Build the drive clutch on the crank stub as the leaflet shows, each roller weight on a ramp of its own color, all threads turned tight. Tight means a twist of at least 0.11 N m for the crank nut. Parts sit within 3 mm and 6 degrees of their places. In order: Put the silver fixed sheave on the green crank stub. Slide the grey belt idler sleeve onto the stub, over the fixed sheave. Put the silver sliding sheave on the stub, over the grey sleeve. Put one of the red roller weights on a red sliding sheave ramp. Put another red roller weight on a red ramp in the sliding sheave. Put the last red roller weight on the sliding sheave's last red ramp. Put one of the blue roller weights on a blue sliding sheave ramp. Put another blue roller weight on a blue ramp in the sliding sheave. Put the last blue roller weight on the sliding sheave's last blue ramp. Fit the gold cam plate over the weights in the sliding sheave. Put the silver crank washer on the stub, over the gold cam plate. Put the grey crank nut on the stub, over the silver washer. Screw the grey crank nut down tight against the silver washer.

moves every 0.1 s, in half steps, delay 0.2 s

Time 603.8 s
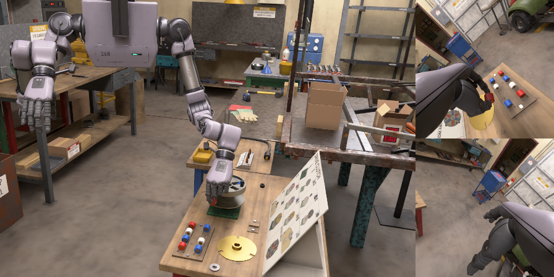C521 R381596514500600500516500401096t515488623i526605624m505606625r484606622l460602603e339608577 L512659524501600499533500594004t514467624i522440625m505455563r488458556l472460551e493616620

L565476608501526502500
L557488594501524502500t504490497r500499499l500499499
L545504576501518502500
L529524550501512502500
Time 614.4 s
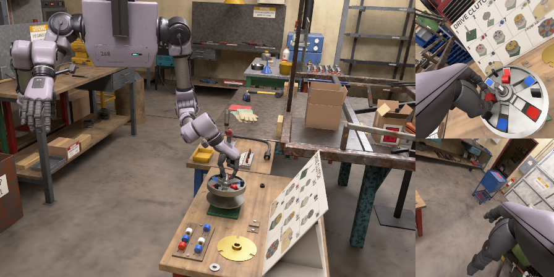C521 R381596514500600500516500401096t515488623i526605624m505606625r484606622l460602603e340608577 L525663571500600501400500507006t516468624i522441626m505455563r488457555l472460551e476620651

L500504500t500501500i500499500
hold
Lt500501500i500499500
hold
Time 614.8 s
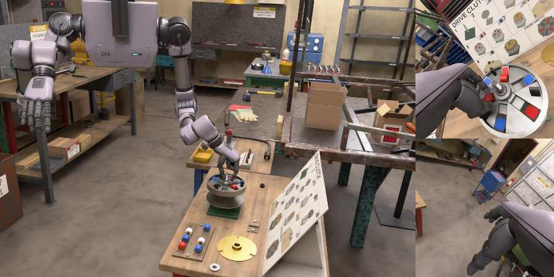C521 R381596514500600500516500401096t515488623i526605624m505606625r484606622l460602603e340608577 L525664571500600500400500507007t515470624i522440626m505455563r488457555l472460551e476620651

Lt500502500i500497500
Lt501502500
Lt501501500i500497500
Lt500499500
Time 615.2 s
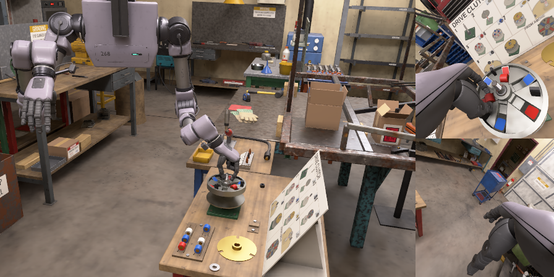C521 R381596514500600500516500401096t515488623i526605624m505606625r484606622l460602603e340608577 L525664571500600500400500507010t515471624i522438625m505455563r488457555l472460551e476620651

Lt500498500
hold
hold
L500484500i500498501
L500466500
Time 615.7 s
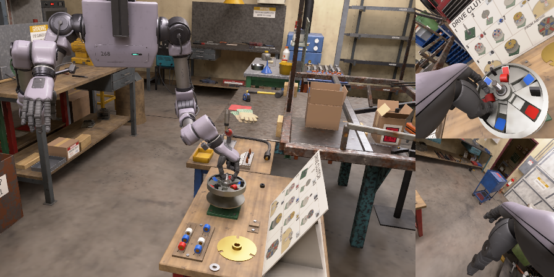C521 R381596514500600500516500401096t515488623i526605624m505606625r484606622l460602603e340608577 L525664571500600500400500507010t516471624i522437625m505455563r488457555l472460551e476620651

L500442500t500501500i500498500m500501504r500502503l500501503
L499428498500502500500t500502500m500500506r500503506l500501504
L495426489500514500500m500500506r500502507l500501504
L490436476500530500500m500500506r500501506l500501504
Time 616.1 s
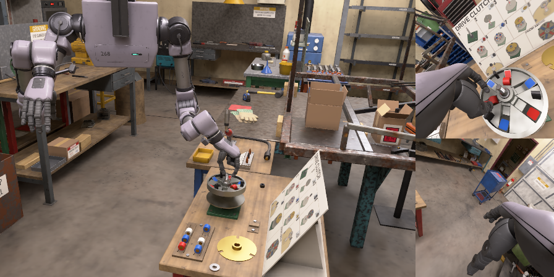C521 R381596514500600500516500401096t515488623i526605624m505606625r484606622l460602603e340608577 L525658571500600500400500507010t516470624i522435626m505456564r488457556l472460552e477620651

L480460456500542500500m500501505r500500504l500501504
L469484435500552500500r500500503l500501503
L457514416500556500500m500500502l500501502
L452536405500558500500
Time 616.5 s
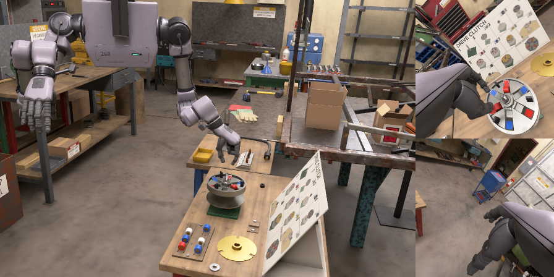C521 R381596514500600500516500401096t515488623i526605624m505606625r484606622l460602603e340608577 L523645567500600500403500525012t515472624i522434626m505456572r489460564l473461557e478620648

L449550400500562500500
L450556397498566501500
L451558399498568501500
L450558397498570501500
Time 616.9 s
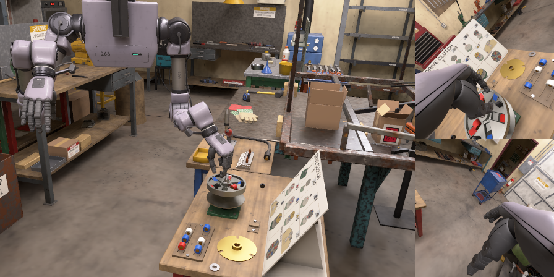C521 R381596514500600500516500401096t515488623i526605624m505606625r484606622l460602603e340608577 L513651548500600501422500562012t516472624i522434626m505456574r489460566l473462559e470622638

L448558398498568501500
L448558398498564501500
L450558397498562501500
L450558397498558501500
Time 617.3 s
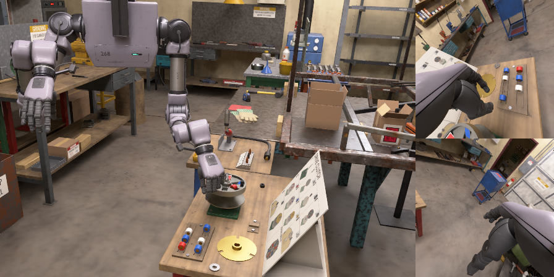C521 R381596514500600500516500401096t515488623i526605624m505606625r484606622l460602603e340608577 L503662527501600501460499592012t516472624i522434626m505456574r489460566l473462559e468621626

L452556400498550501500
L452554405498544501500
L462542424498530501500
L472532447498518501500
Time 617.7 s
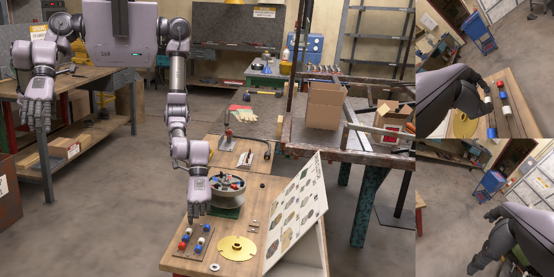C521 R381596514500600500516500401096t515488623i526605624m505606625r484606622l460602603e340608577 L493674507501600501499499600012t516472624i522434626m505456574r489460566l473462559e469615606

L487518475498508501500
hold
hold
hold
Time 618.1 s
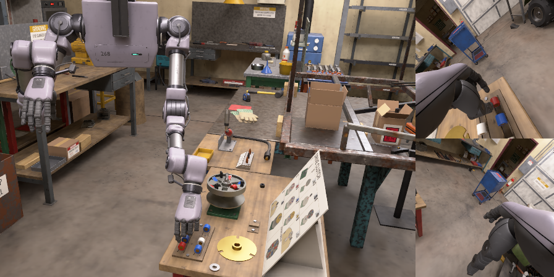C521 R381596514500600500516500401096t515488623i526605624m505606625r484606622l460602603e340608577 L487680495500600500515500599012t516472624i522434626m505456574r489460566l473462559e470608592

hold
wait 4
L501508502503502501500
L501516502
L501524502500502500500
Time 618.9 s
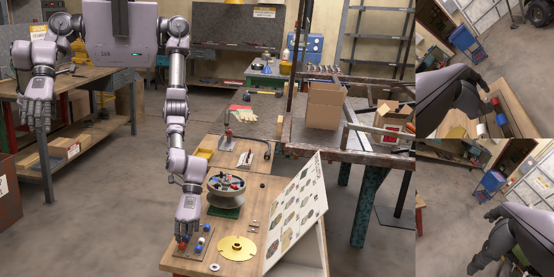C521 R381596514500600500516500401096t515488623i526605624m505606625r484606622l460602603e340608577 L487680495500600499515501599012t516472624i522434626m505456574r489460566l473462559e470608592

L500528500i500502500
L501526502t499497501i499505500
L502518499i499505500
L500512500t500496500i500506500
